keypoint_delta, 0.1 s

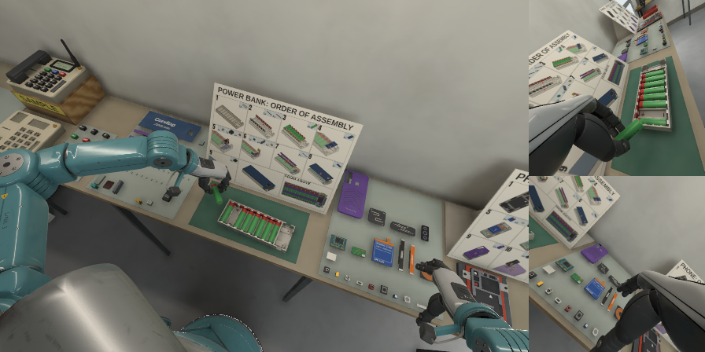R 381 613 76, 0 100 0, 33 0 94, 96, tips 15 -12 123, 21 106 124, 4 106 125. L -111 685 363, -3 100 -8, -93 -6 -36, 13, tips 16 -32 124, 21 -61 125, 5 -61 125. Base. Camera 1620, 4 86 52, 100 -5 0

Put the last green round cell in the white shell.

R500499500500501500500501500t500500500 L524508479512501513490499491t502491498i500506498m500503499 B500500500
